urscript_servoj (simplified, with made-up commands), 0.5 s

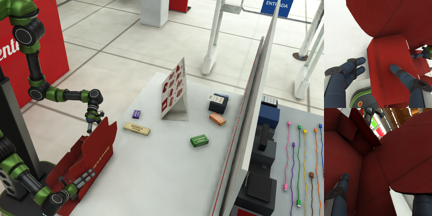R joints 11 19 51 53 -95 -78, 561 -86 75, 27 96 1, 52 -15 84, 126, tips 0 -74 146, 12 74 146, -12 74 147. L joints 16 -11 107 70 -91 56, 481 151 109, 55 -41 -73, -22 -91 34, 55, tips 0 36 145, 12 -36 147, -12 -36 146. Torso joints 686. Base. Camera 1169 -737 1261, -26 72 -65, 92 38 6
right: servoj([0.1961, 0.3340, 0.8836, 0.9228, -1.6563, -1.3563])
right: rq_move(0)
right: set_thumb([0.000, -0.074, 0.146])
right: set_index([0.012, 0.074, 0.146])
right: set_middle([-0.012, 0.074, 0.147])
left: servoj([0.2830, -0.1991, 1.8620, 1.2261, -1.5903, 0.9848])
left: rq_move(144)
left: set_thumb([0.000, 0.036, 0.145])
left: set_index([0.012, -0.036, 0.147])
left: set_middle([-0.012, -0.036, 0.146])
set_torso([0.686])
set_base([0.000, 0.000, 0.0000])

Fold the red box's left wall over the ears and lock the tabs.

right: servoj([0.1949, 0.3184, 0.9034, 0.9043, -1.6335, -1.3608])
right: set_thumb([0.000, -0.097, 0.132])
right: set_index([0.012, 0.073, 0.148])
right: set_middle([-0.012, 0.073, 0.147])
left: servoj([0.1398, -0.2296, 1.8797, 1.0461, -1.3434, 1.0421])
left: rq_move(142)
left: set_thumb([0.000, 0.037, 0.146])
set_torso([0.685])
set_base([0.000, 0.000, -0.0003])
